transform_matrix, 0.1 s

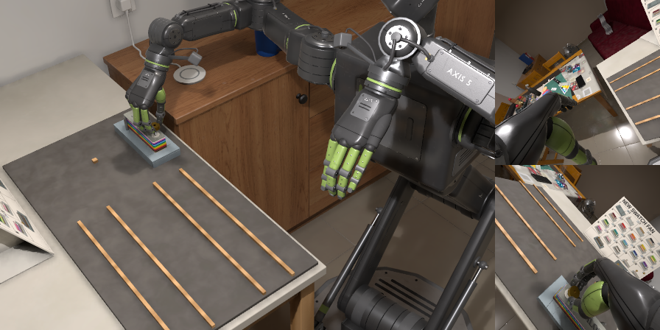R 299 -530 943, -1 -1 -100, 99 12 -1, 17, tips 16 28 124, 24 61 126, 6 60 125, -10 43 56, -22 42 51. L 365 91 1190, 0 0 -100, -100 0 0, 96, tips 15 12 123, 21 -106 124, 4 -106 125, -13 -107 122, -28 -104 102. Base. Camera 1082 577 1945, -53 -54 -65, -67 74 -6
right matrix: -0.118 0.993 -0.012 0.299 0.993 0.118 -0.009 -0.530 -0.007 -0.013 -1.000 0.943; gripper: 0.017; thumb: 0.016 0.028 0.124; index: 0.024 0.061 0.126; middle: 0.006 0.060 0.125; ring: -0.010 0.043 0.056; little: -0.022 0.042 0.051
left matrix: 0.001 -1.000 -0.001 0.365 -1.000 -0.001 0.001 0.091 -0.001 0.001 -1.000 1.190; gripper: 0.096; thumb: 0.015 0.012 0.123; index: 0.021 -0.106 0.124; middle: 0.004 -0.106 0.125; ring: -0.013 -0.107 0.122; little: -0.028 -0.104 0.102
base: 0.000 0.000 0.000

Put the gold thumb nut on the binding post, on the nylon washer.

right matrix: -0.118 0.993 -0.012 0.300 0.993 0.118 -0.009 -0.531 -0.007 -0.013 -1.000 0.939; gripper: 0.002; thumb: 0.016 0.039 0.122; index: 0.022 0.055 0.124; middle: 0.006 0.055 0.123; ring: -0.011 0.042 0.056; little: -0.021 0.041 0.051
left matrix: 0.001 -1.000 -0.001 0.365 -1.000 -0.001 0.002 0.091 -0.002 0.001 -1.000 1.190
